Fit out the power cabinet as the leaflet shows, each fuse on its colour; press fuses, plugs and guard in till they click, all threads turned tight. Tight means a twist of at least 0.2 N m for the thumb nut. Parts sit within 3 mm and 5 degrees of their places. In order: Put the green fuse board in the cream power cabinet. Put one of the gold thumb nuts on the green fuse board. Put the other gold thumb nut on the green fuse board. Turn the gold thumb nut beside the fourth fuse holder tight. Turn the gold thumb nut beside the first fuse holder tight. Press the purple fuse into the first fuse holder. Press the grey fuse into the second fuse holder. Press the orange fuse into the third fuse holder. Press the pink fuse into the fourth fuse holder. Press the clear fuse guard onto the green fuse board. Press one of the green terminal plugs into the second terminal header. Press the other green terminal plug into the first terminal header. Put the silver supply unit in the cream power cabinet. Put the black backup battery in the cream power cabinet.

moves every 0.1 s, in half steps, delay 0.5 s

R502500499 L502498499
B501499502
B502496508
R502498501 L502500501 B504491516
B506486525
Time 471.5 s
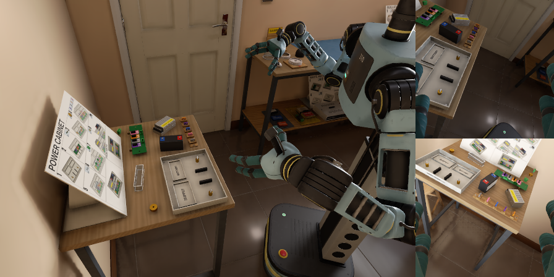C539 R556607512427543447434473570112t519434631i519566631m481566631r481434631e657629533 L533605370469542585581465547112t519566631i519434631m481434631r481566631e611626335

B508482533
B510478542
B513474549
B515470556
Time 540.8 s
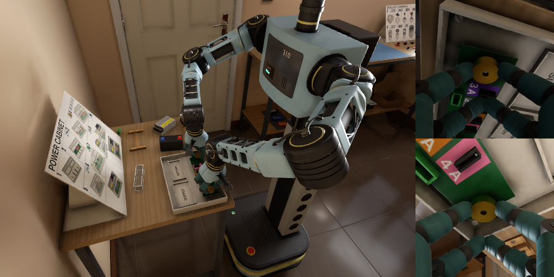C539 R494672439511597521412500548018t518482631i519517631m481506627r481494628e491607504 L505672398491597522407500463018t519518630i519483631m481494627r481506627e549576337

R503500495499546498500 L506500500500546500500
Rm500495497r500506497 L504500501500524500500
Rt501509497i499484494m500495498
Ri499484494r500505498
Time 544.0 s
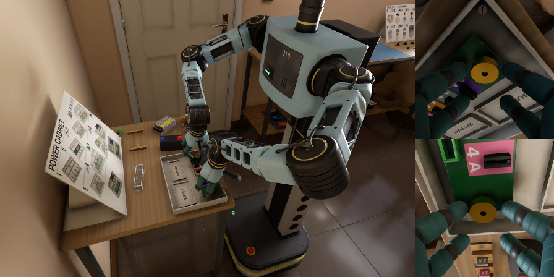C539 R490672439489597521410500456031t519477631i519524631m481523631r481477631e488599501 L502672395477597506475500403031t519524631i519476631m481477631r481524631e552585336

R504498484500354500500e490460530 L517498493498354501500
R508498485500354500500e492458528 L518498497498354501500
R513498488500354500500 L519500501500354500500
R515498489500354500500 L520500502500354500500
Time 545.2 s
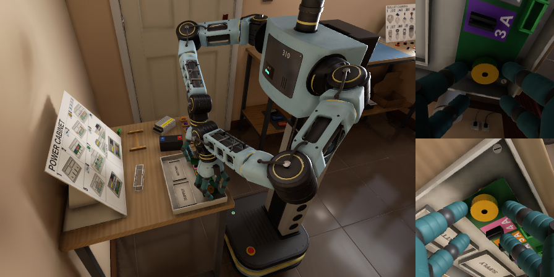C539 R492672431498597476600500493031t519477631i519524631m481523631r481477631e484580510 L509672392518597483569500572031t519524631i519476631m481477631r481524631e549603345

R509498510498408501500 L499500511500410500500
R505500509500426500500 L497500509501428502500
R504498507500454500500 L498500507500454500500
hold
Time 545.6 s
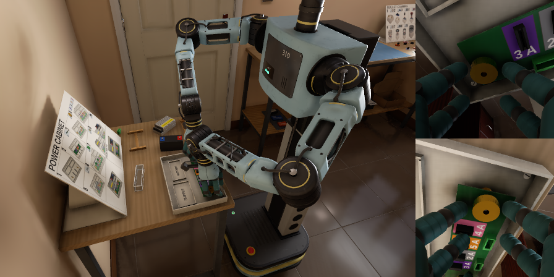C539 R495672433518597484566500575031t519477631i519524631m481523631r481477631e483580507 L510672395524597504484500599031t519524631i519476631m481477631r481524631e554606343

hold
R501500502500498500500
hold
hold
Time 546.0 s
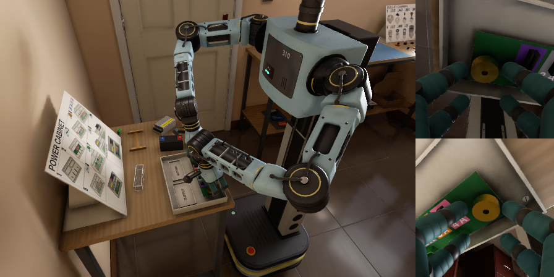C539 R496672434524597493527500596031t519477631i519524631m481523631r481477631e484582505 L509672397520597514443500582031t519524631i519476631m481477631r481524631e558608342

L502498499
Rt500504501i500496501m500496501r500505500 Lt499494499i500506499m500505500r500496500
hold
Rt500505500i500496500m500496500r500505500 Lt500495500i500506500r500496500
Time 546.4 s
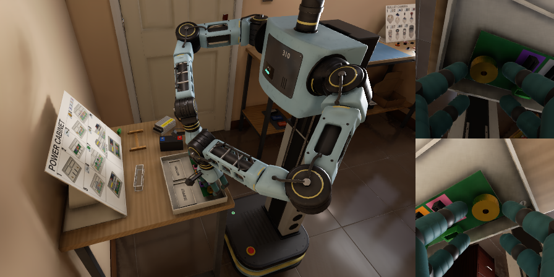C539 R496672435524597495521500598031t519477631i519524631m481523631r481477631e484582505 L509672397519597515438500579031t519524631i519476631m481477631r481524631e558608342

Rt500505500i500494500m500495500r500505500 Lt500501500i500501500m500504500r500496500
Rt500505498i500492498m500493498r500506498 Lt501500500m500501500r500498500
Rt500511495i500482493m500483493r500516493 Lt500493498i500511496m500510497r500490497
Rt500517492i500473487m500476488r500523488 Lt500485495i500522491m500520492r500481492
Rm500481490r500519490 Lt500481492i500529486m500526487r500475487
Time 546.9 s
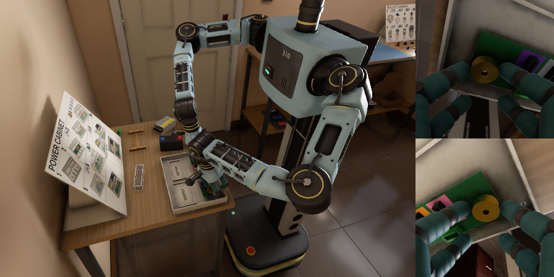C539 R496672435524597495521500598025t519480632i519521631m481520631r481480631e484582505 L509672397519597515439500579023t518519631i519480631m481480631r481521631e558608342

R502498501500502500500t500515494i500476489m500490495r500511495 L502498501498502501500m500518490r500482490
R502498499500514500500t500509497i500484494m500497499r500503499 L502498501499514502500t500481492i500529486m500515492
R501498498501530502500t500508498i500486496m500500501r500500501e499492504 L504498499501530502500r500486493
R501498496501550502500 L505498494500550500500
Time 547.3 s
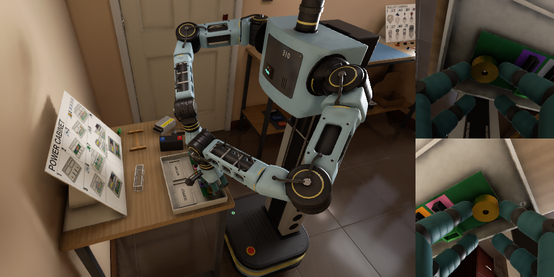C539 R496672435524597495521500598020t519483630i519519631m481508628r481492628e484582505 L509672397520597515439500579021t519518631i519481631m481487630r481514629e558608342

R498498492501570502500t500508498i500487496 L504498493500568500500
R495498491500590500500m500499500r500501500e499490519 L503498491500590500500t500482493i500528487m500513493r500486493
R491498492498610501500e499486519 L503498489500610500500
R489498493498626501500 L502498485500626500500t500483494i500527488m500512494r500488494
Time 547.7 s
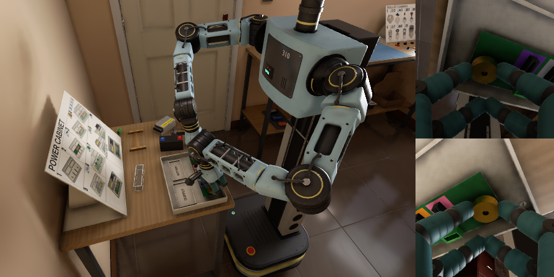C539 R496672434524597494525500597019t519483630i519519631m481506627r481494627e484582505 L509672397520597514442500581018t519517630i519482631m481495626r481506626e558608342

R488498493500638500500 L497498484498638501500t500484494i500525489m500511494r500489495e467476510
R486500496500644500500t500507498i500488496m500500499 L493498485498644501500t500485494i500524489m500510494r500490495e471472507
R485500498500646500500t500506498m500501500r500499500 L490498486500646500500t500486495i500522491m500508496r500492496e474470504
R486500502500646500500t500505498i500490496m500502500r500498500 L488500489500646500500t500487495i500520492m500506497r500494497e483472499
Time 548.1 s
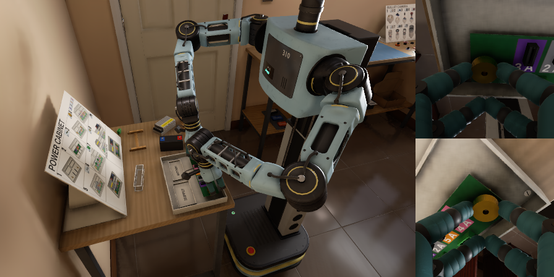C539 R495672433518597485563500577020t519483631i519519631m481507628r481493628e483580508 L510672395524597505481500598019t519517630i519482631m481495627r481506627e554606344

R485498505498648501500i500491497m500502501r500498501 L487500491500646500500t499488495e489472493
R486498510498648501500 L484500495500646500500t499488496i500519493m500505498r500495498e495470489
R489498512498648501500t500509497i500486495m500496498r500504498 L483498499499646498500t500489496i500518493e500470485
R492500515500648500500t500512496i500482493m500492496r500508496 L484498503499646498500t500487496i500519493m500506497e505468482
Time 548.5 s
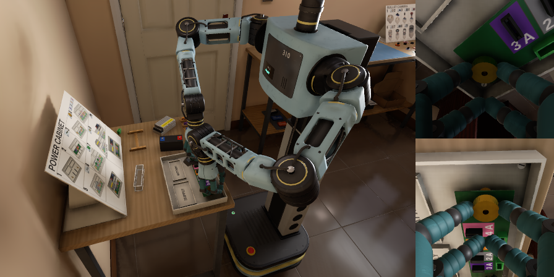C539 R492672432501597476600500507020t518483631i519519631m481508628r481493628e483579509 L509672392519597485559501581019t519517631i519482631m481495627r481506627e549602345

R496500516500648500500 L485500507500646500500e510466478
R499498517500646500500t500511496i500484494m500495498r500505498 L486500510500646500500e515466474
R503498518500646500500 L490500514500646500500t500488496i500517493m500504498r500496498e516464476
R507498517500646500500r500504498 L492500515500646500500t500489496i500516494m500503498r500497498
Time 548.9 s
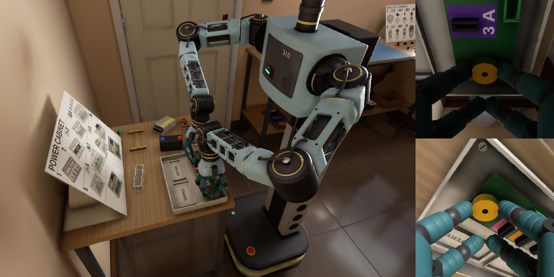C539 R489672433483597483570500428020t518483631i519519631m481509628r481491629e484585508 L506672390501597476600500507019t518518631i519482631m481494627r481507627e548597343

R510498514500648500500 L495500518500646500500i500515495m500502499r500498499
R514500512500648500500t500511497i500486495m500497499r500503499 L499500519500646500500t500490497
R516500510500648500500e515536489 L504500520500646500500t500489496i500516494m500503498r500497499e506462486
R516500505500646500500e513532494 L508500519500646500500t500488496m500504498r500496499
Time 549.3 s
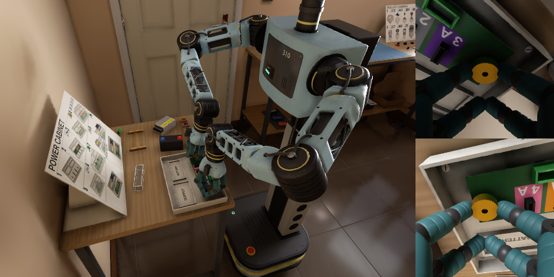C539 R488672436476597502490500401019t518483631i519518631m481506627r481494627e485592504 L503672392482597483569500428019t519518631i519482631m481494627r481507627e550591339

R518498503500646500500t501510496i500488495m500498499r500502499e513530500 L509498516500646500500
R518498499500646500500t501509497i500490497m500499500r500501500e513532509 L513498515500646500500
R518498497500648500500t501508497i500492497m500501500r500499500e513532517 L514498512500646500500t500489496
R516500491500644500500e515530523 L517500507500642500500i500515495m500503499r500498499
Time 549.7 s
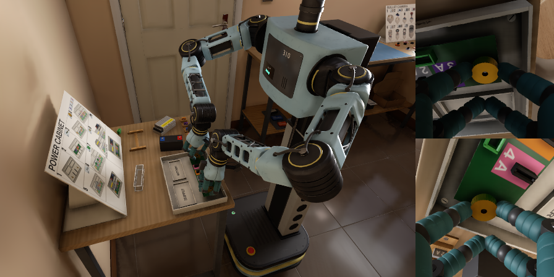C539 R490672439487597520417500444019t518482631i519517631m481507627r481494627e488599501 L502672395476597503489500401020t519518631i519482631m481494627r481507627e553585335

R514500490500636500500m500501500r500499500e514528527 L516500505500636500500t500490497i500514495m500502499
R509500489500624500500t500509497i500489496m500499499r500501499e513522529 L515498502500624500500
R507498489500610500500t500511496i500485494m500495498r500505498 L515498500500610500500
R505498490498592501500t500513495i500482493m500493497r500507497 L512498498500592500500r500498499
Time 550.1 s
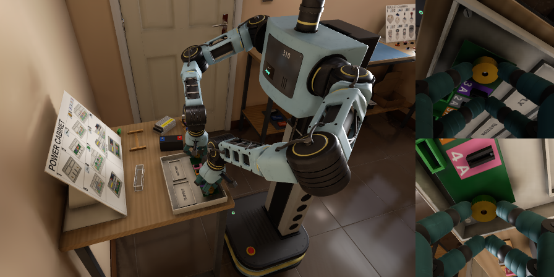C539 R493672440507597523404500527019t518482631i519517631m481507628r481493628e490605502 L504672398487597520417500445019t519518631i519483631m481494627r481507628e551579336

R504498493498574501500i500481493m500492497r500508497 L510500499500574500500
R503498495498548501500m500493497r500507497 L508500500500546500500t499491497i500513495m500501499r500500499
Rt500512496i500482493m500494498r500506498 Lt499492497m500501500
Rt500511496i500483493m500495498r500505498
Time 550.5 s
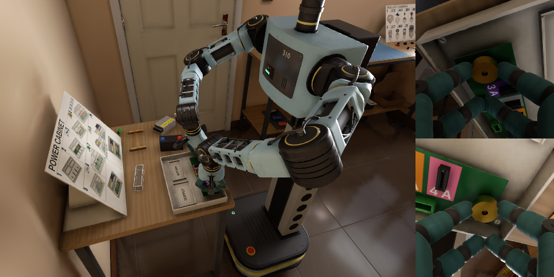C539 R496672437522597510459499591019t518483631i519518631m481507627r481493627e493609507 L507672398507597523404500528019t519518631i519482631m481493627r481507628e547578338

Ri500484494m500496498r500504498 L502498501500502500500t500490497i500515494m500503499r500497499
Rt500510497i499485495m500497499r500503499 Lt500488496i500518493m500506497r500494498
Rt500509497i499486495m500498499r500502499 Lt500487495i500520492m500507496r500493497
Rt500507498i500489496 Lt500491497i500515495m500505498r500495498
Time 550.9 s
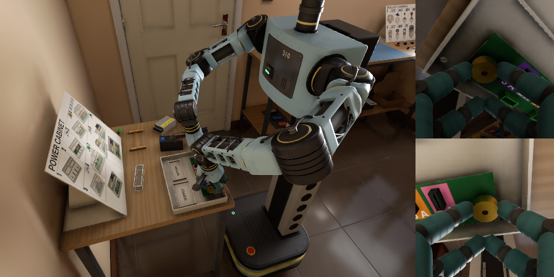C539 R496672436524597502492500600019t518483631i519518631m481506627r481494627e494611510 L508672398514597520418500557019t519517631i519482631m481493627r481507627e546579340

Rt500502500i500496499m500499500r500501500 Lt500497499i500505498m500501499r500499499
Rt500499500i500501500m500501500r500499500 Lt500501500i500499500m500498501r500502500
Rt500497500i500503500m500503500r500497500 Lt500503500i500497500m500496500r500504500
Rt500495500i500505500m500505500r500495500 Lt500505500i500495500m500495501r500505501
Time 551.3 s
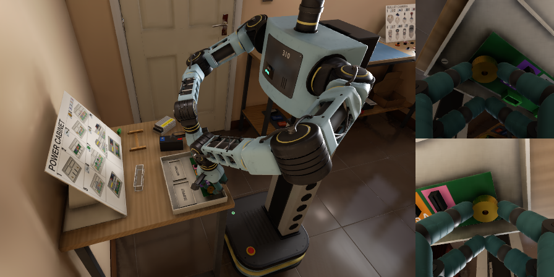C539 R496672436524597502493500600021t518482631i519519631m481507628r481493628e494611510 L508672398514597519419500558020t519518631i519481631m481494627r481507627e545579340

Rt500494500i500506500m500511502r500489502 Lt500506500i500495499m500488502r500510502
Rt500497500i500502500m500512503r500488503 Lt500503500i500497500m500488503r500511503
Rm500510503r500490503 Li500499500m500490503r500510503
R501500502500498500500r500493502 L501500502501498502500m500494502
R501500504500486500500m500504501 L501500502501486502500m500496501r500504501
R501500504500470500500r500498500 L499500502500470500500
R500498506500450500500 L497500503500450500500
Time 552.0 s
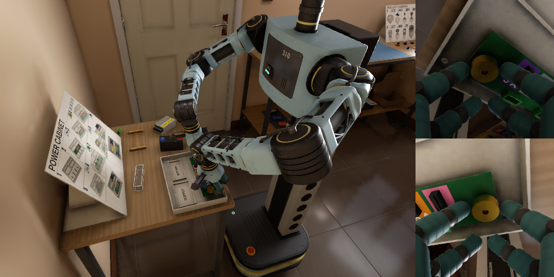C539 R496672436524597502493500600032t518477631i519524631m481514629r481486629e494611510 L508672398514597519419500558031t519524631i519476631m481486629r481515628e545579340

R499498509500430500500 L493498504500432500500e512494490
R497498511500410500500 L490498503500410500500
R495500512500392500500e486476469 L488498502500390500500
R491498513500374500500e484470467 L487500500500374500500
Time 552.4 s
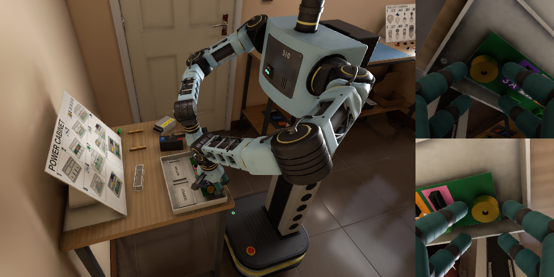C539 R496672436524597503488500599031t518476631i519524631m481522631r481478631e494611510 L508672398513597520416500555032t519524631i519476631m481478631r481522631e546579339

R489498512500362500500e484468469 L487500498500362500500
R486498508500356500500e486468473 L488498495500356500500
R485498505500354500500e486468481 L488498493500354500500
R484498501500354500500e486468488 L491498490501354502500
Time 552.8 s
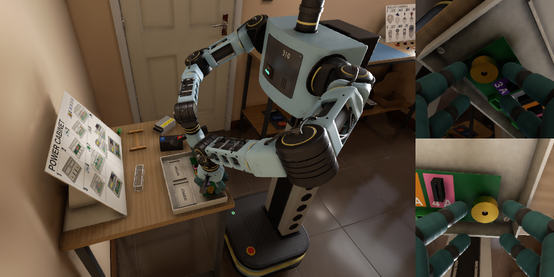C539 R496672438521597512448500585031t518476631i519524631m481523631r481477631e492608506 L506672398504597524401500515032t519524631i519476631m481477631r481523631e549578337

R483500499500354500500e486468496 L492500486501354502500
R486500496500356500500e486466502 L497498484501352502500
R487498491500354500500e486464510 L499498484501352502500
R490498488500354500500e486462517 L504498486501352502500
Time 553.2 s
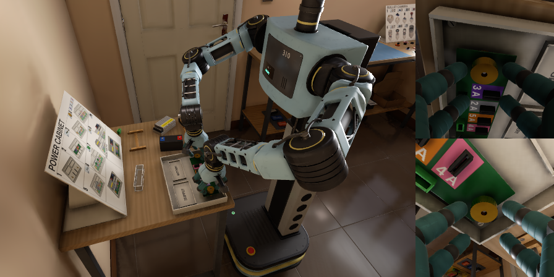C539 R493672439505597523402500521031t518476631i519524631m481523631r481477631e490603501 L503672397486597518421500439032t519524631i519476631m481477631r481523631e551579335

R494498487500354500500e487462521 L507500488500354500500
R498500486500354500500e489462524 L511500488500354500500
R502500485500354500500e490462528 L514500490498354501500
R505498484500354500500e492462528 L519500492498354501500
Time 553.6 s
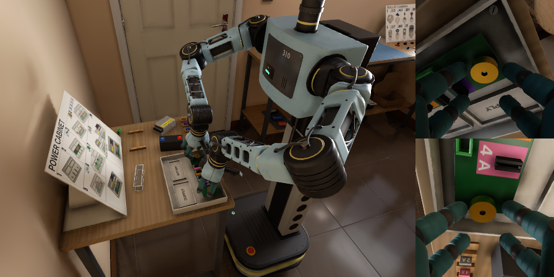C539 R490672439485597519421500438031t518476631i519524631m481523631r481477631e487597501 L502672394476597501496500400032t519524631i519476631m481477631r481523631e551585336

R508498485500356500500e494464527 L520498496498354501500
R510498486500354500500e494462523 L519498501501354502500
R514498490500354500500e495462518 L518498503501354502500
R517498493500354500500e495460512 L519500507500354500500
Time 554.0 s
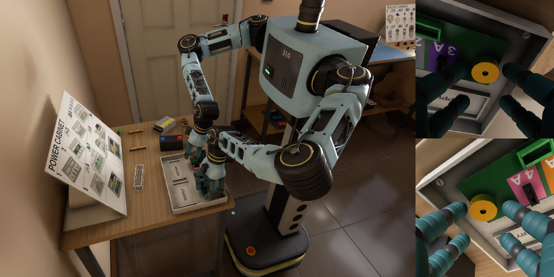C539 R488672436476597501497500400031t518476631i519524631m481523631r481477631e485590505 L503672391484597482574500433032t519524631i519476631m481477631r481523631e548592340

R518498497500354500500 L517500509500354500500
R518498499500354500500 L514500512500354500500
R518498503499354498500 L510500514498354501500
R518498505499358498500 L509500516500358500500
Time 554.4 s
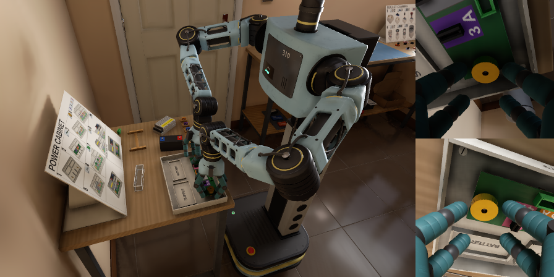C539 R489672432484597482575501434031t518476631i519524631m481523631r481477631e484584509 L506672390503597476599500514032t519524631i519476631m481477631r481523631e547598344

R515498508499364498500 L505500517500364500500
R514498510498376501500e500510479 L503500516500378500500
R512500511498390501500e500506479 L500500513500392500500
R509500510498408501500 L499498511500410500500
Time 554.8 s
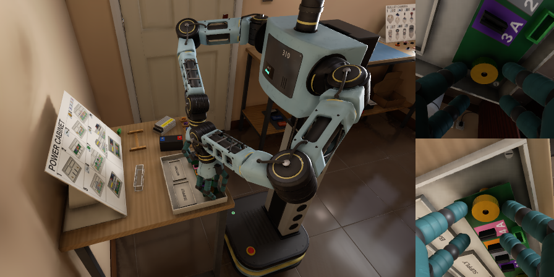C539 R493672432503597476599500515031t518476631i519524631m481523631r481477631e483579509 L509672392520597488552500585032t519524631i519476631m481477631r481523631e549603344

R507500508500426500500 L499498509500428500500
R504498507500452500500 L498498507500454500500
hold
L501500502
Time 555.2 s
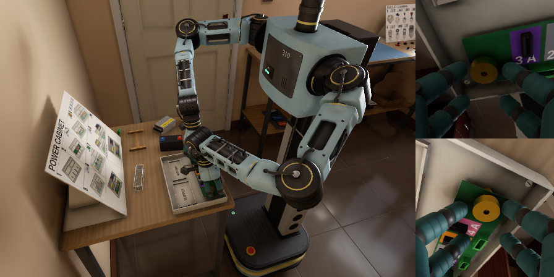C539 R495672433519597486559500580031t518476631i519524631m481523631r481477631e483580506 L510673395524597506476500597032t519524631i519476631m481477631r481523631e555607343

R501500502
hold
Rt500505500i500494500m500494500r500505500 Lt500495500i500505500m500505500r500496500
hold
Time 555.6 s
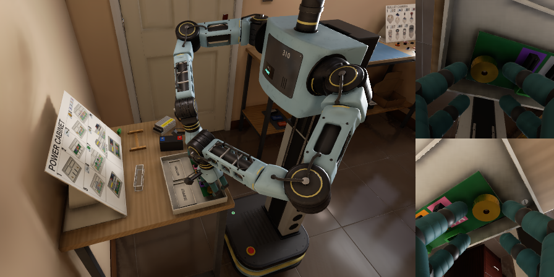C539 R496672434524597494522500597031t518476631i519524631m481523631r481477631e483581504 L509672397520597515440500580032t519524631i519476631m481477631r481523631e558608342

Rt500505500i500494500m500494500r500505500 Lt500495500i500505500m500505500r500496500
Rt500502499i500496499m500497499r500502499 Lt500496500i500505500m500504500r500496500
Rt500507497i500487495m500489496r500511496 Lt500497499i500506498m500505498r500496499
Rt500514494i500477490m500480491r500520491 Lt500491496i500517494m500515494r500486495
Rt500518492i500471485m500476487r500525487 Lt500484493i500526488m500523489r500477490
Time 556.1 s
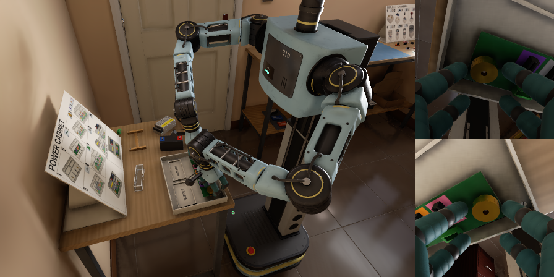C539 R496672435524597495521500598026t518479631i519521631m481521631r481479631e483581504 L509673397519597515439500579027t519521631i519478631m481479631r481522631e558608342

Ri500472486m500483490r500517491 Lt500482492i500529485m500522488r500478488
R502498501500502500500t500518493i500470486m500485492r500515493 Lt500481492i500530485m500516491r500484491
R502498499500514500500 L502498499501512502500m500515492r500485492
R501498498500528500500t500512496i500478491m500492497r500507497 L503498497501528502500
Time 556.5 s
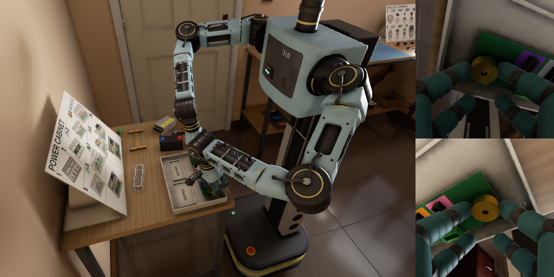C539 R496672435524597495521500598020t518482630i519519631m481512629r481487629e483581504 L509673397519597515439500579021t519518631i519481631m481485630r481517630e558608342

R501498496500550500500t500507498i500486495m500499500r500500501 L505498494498552501500e480488504
R498498492501568502500t500509498i500483494m500497499r500503499e499490511 L504498493498570501500
R495498491501590502500t500510497i500482493m500495498r500504498e499486517 L503498491498592501500
R491500490500608500500t501512496i500481493m500493497r500506497e500488513 L503498489500608500500t499482493i500528486m500514493
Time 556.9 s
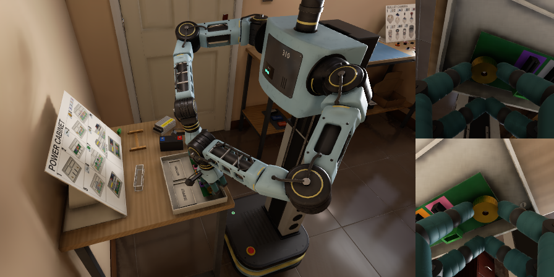C539 R496672435524597495522500598018t518483630i519518631m481505626r481494626e483581504 L509673397520597515439500579018t519517630i519482631m481495626r481506626e558608342

R489500491500626500500i500480492e500486513 L502498485500626500500
R488500493500638500500r500506497e500490513 L497498484500636500500t500483493r500486492
R484498496500644500500m500494497 L493498485500644500500i500527487m500513493r500487493
R485498498500646500500t500509497i500482493m500496498r500504498 L492498486500646500500t500484494i500526488m500511494r500488494
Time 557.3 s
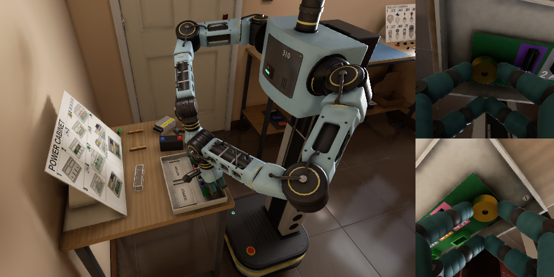C539 R496672434521597488551500586019t518483631i519518631m481506627r481493628e483580506 L510673396523597508466500594018t519517630i519482631m481496626r481506627e554606343

R484500503500646500500t500508497i500484494m500497499r500503499 L488498489500646500500i500525488e482472501
R485500507498646501500m500498499r500502499 L485498492498646501500t500485495i500525489m500510495r500489495e488468495
R486500510498648501500i500485495 L484498496498646501500i500524490m500509495e491466492
R489498512498648501500t500508497r500502499 L483498499498646501500t500486494i500523490r500490495e498468486
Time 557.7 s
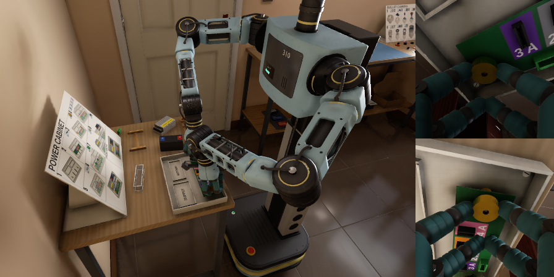C539 R493672432506597477596500529019t519484631i519519631m481506627r481494627e483578509 L510673393522597491539500592018t519517630i519482631m481496627r481507627e549603344

R492500515500648500500 L485498505499644498500t500486495i500521491m500507496r500492496e505470482
R495500516500646500500t500509497i500484494m500496498r500503498 L485498507499644498500t500487496i500519492m500506497r500493497e510468478
R499500517501646502500t500510497i501483494m500495498r500505498 L486498510499646498500t500488496m500505497r500494497e514466477
R503500518501646502500t500512496i501482493m500494497r500506497 L490498514500646500500e518464476
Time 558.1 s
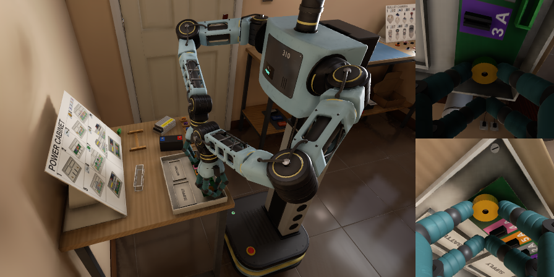C539 R490672432487597480584500446019t519483631i519518631m481506628r481493628e484583508 L507673390506597477596501529019t519517631i519483631m481496627r481507627e547598344

R507500517501646502500i501482493m500494497 L493498517500646500500t500489496i500517493m500504498r500495498e520464475
R511500515500646500500i501483493 L495498518500646500500r500496498e518464478
R514500512500646500500t500511496i501484494m500495498r500505498 L499498519500646500500e517464480
R516500510500646500500 L503498518500644500500i500516494e510462486
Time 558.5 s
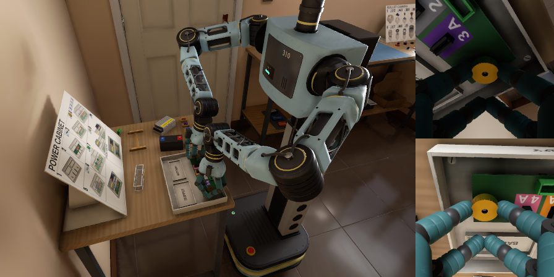C539 R488672435476597497512500401019t519482631i519518631m481506627r481493627e485590505 L504673391487597480584500445019t519518631i519483631m481495627r481507627e549592340

R516500505500636500500i501485494m500496498r500504498 L505498517500634500500
R516498504500624500500 L508498514500622500500t500488496i500517493r500495498
R515498502500606500500 L508498512500604500500
R513500500500588500500t500512496i501485494m500495497r500505498e506516506 L509498510500588500500
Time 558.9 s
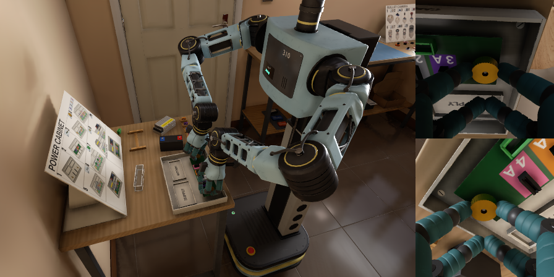C539 R489672438482597516432500427019t519482631i519517631m481506627r481493627e487596501 L502673394476597497512500401019t519518631i519483631m481495627r481507627e552586336

R510500499498566501500t500513495i501484493m500494497r500506497 L506498506500566500500
R506500498498544501500 L506498505500544500500
R504498499498524501500 L503498503498524501500
Rt500514495i501481492m500492496r500508496
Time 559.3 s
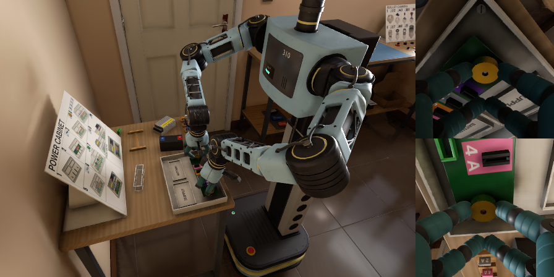C539 R492672440499597525400500497019t518482631i519517631m481506627r481493627e489602501 L503673397481597515438500422019t519518631i519483631m481495627r481507627e552581335

R502498499500502500500t500515494i501480491m500491495r500509495
Ri501480491 Lt500490496i499516493m500503498r500496498
Ri501480491r500509496
Rt500511496i501484494m500493497r500507497 Lt500492498i499512496m500503499r500497499
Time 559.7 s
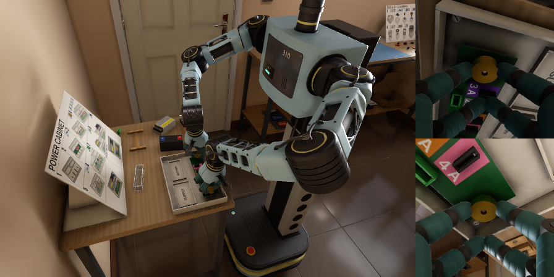C539 R494672440508597523406500534019t518482631i519517631m481506627r481493627e490603502 L504673398488597521413500450019t519517631i519482631m481495627r481507628e551579335

Rt500504499i500494498m500498499r500502499 Lt500498500i500505499m500501500r500499500
Rt500499500i500501500m500501500r500499500 Lt500501500i500499500m500499500r500501500
Rt500497500i500503500m500503500r500497500 Lt500503500i500497500m500497500r500503500
Rt500495500i500505500m500505500r500495500 Lt500505500i500495500m500495500r500505500
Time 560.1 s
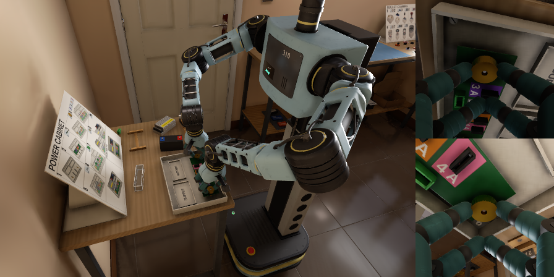C539 R494672439509597523407500537018t518482630i519517631m481505627r481494627e490604502 L504673398488597521412499452019t519517631i519482631m481494627r481507627e551579336

R501500502t501494500i500505500m500512502r500490502 Lt500506500i500495500m500489503r500511502
Rt501497500i500503500m500512503r500489503 Lt500503500i500498500m500488503r500511503
Rm500511503r500490503 Lm500489503r500509503
R502498501500498500500t500501500r500493502 L502500501500498500500r500506502
R501498502500486500500m500504501 L500500500500486500500m500496501
R499498502500472500500r500497501 L500500500500470500500
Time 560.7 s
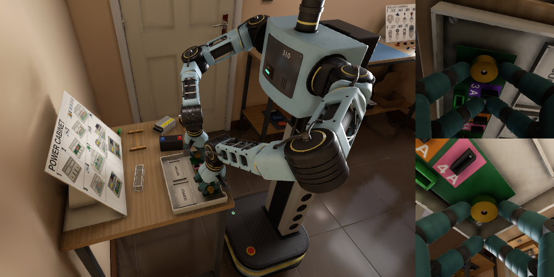C539 R494672439509597523407500537027t518478631i519521631m481510627r481490627e490603502 L504673398488597521412499452028t519522631i519478631m481490627r481511628e551579336

R494500502500450500500 L498498499500450500500r500502500
R494500502500432500500m500501500 L497498497500432500500m500499500
R492500500500408500500 L494498494500410500500m500499500e502512499
R487498500500392500500 L493500490500392500500
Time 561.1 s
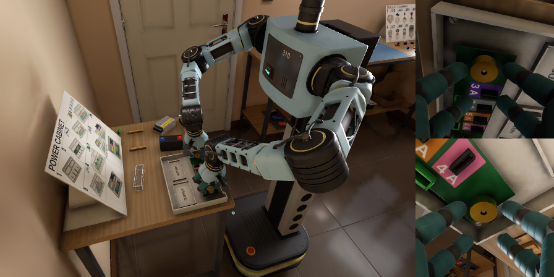C539 R494672439509597523407500536031t519476631i519523631m481521631r481479630e490603502 L504673398488597521412500452032t519524631i519476631m481479631r481521631e551579335

R487498498500374500500e487466498 L494500487501374502500
R486498496500364500500e485460505 L498498486501362502500
R489500493500356500500e486460508 L502498485501356502500
R490500488500356500500e488464514 L506498486500354500500
